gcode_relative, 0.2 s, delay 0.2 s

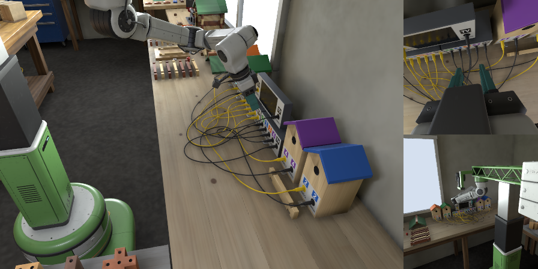R 769 -113 201, 42 0 -91, 0 -100 0, 40. Base. Camera 422 -940 712, 15 79 -60, 98 -19 0

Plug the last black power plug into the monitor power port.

G91 G1 X-10.3 Y0.1 Z-0.1
